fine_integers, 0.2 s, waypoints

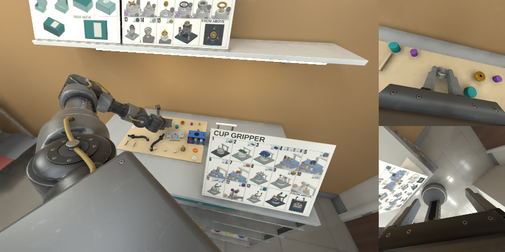R 528 -288 376, 0 0 -100, 0 -100 0, 110. L 499 626 30, 66 42 -62, 53 -85 0, 25. Base. Head 44 44. Camera 110 57 639, 52 49 -70, 69 -73 0
52817,-28832,37580,31412,-8,-16,11000,49859,62570,2951,-25285,-7225,-12184,2527,0,0,0,7594,7691

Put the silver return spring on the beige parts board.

52824,-28861,37575,31414,-9,-13,11000,49824,62534,2592,-25287,-7221,-12180,8,7,1,-3,7591,7690
